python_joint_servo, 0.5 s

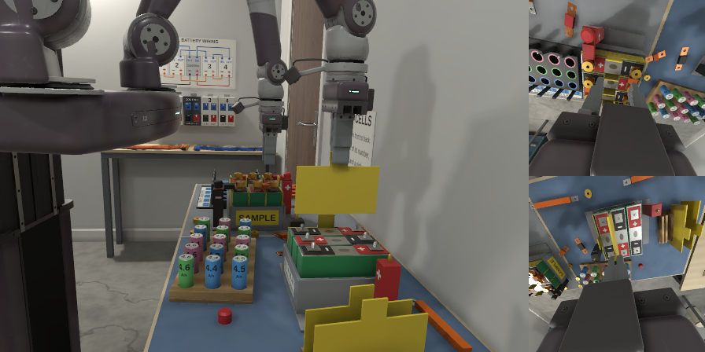R joints -24 30 25 85 -1 41 15, 456 -15 248, 0 -1 -100, 16 -99 1, 2. L joints 30 20 35 111 -1 13 -20, 322 339 179, 0 0 -100, 16 -99 0, 46. Torso joints 827. Base. Camera 360 -661 349, -5 98 -21, 100 6 3
right.servo_j([-0.416, 0.515, 0.429, 1.481, -0.010, 0.719, 0.261])
right.gripper.move(0.002)
left.servo_j([0.517, 0.356, 0.617, 1.946, -0.010, 0.225, -0.349])
left.gripper.move(0.046)
torso.move(0.827)
base.move(0.000, 0.000, 0.000)

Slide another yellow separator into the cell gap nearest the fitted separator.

right.servo_j([-0.428, 0.542, 0.434, 1.464, -0.004, 0.702, 0.276])
right.gripper.move(0.000)
left.servo_j([0.518, 0.357, 0.617, 1.945, -0.007, 0.225, -0.353])
